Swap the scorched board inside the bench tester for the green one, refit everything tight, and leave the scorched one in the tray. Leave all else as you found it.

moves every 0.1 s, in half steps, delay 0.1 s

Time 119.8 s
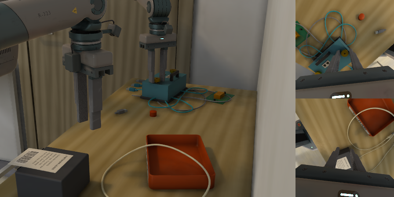C521 R468588438499600500567501425042e408532379 L511601569500600500409500458035e476519645

hold
hold
L498498498500502500495
hold
L498498498500500500495
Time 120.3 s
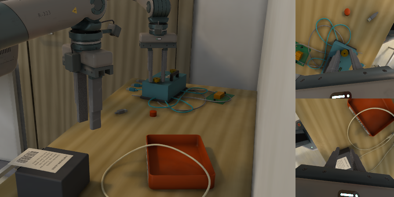C521 R468588438499600500567501425042e408532379 L511601569500600500401500488032e476519645

L498498500500498500495
L498498500500498498495
L498498500500500500495
hold
L498498500500500500495
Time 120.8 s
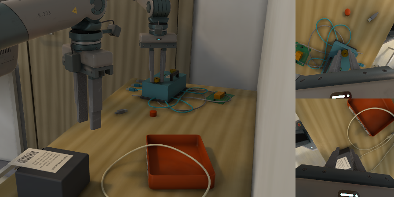C521 R468588437499600500567501425042e408532379 L511602569500600500401500487025e476519645

L498498500500500498504
hold
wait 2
L498496500500456500500e503492494
L498496500500412500500
L498496500500378500500
